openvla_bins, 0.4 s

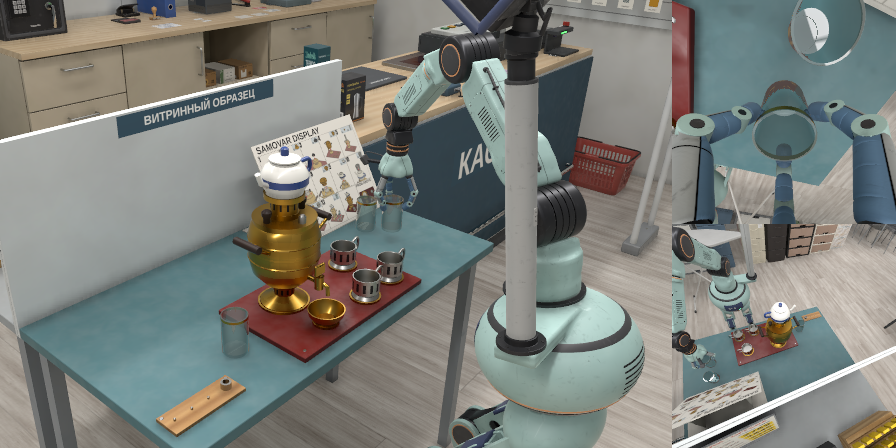R 158 -58 1894, -4 89 45, 77 -26 58, 52, tips 0 -34 146, 30 17 146, -29 17 146. Base. Camera 879, 3 -90 -44

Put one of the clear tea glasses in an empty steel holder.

97 120 75 129 107 118 67 128 128 128 128 128 128 128 128 128 128 128 128
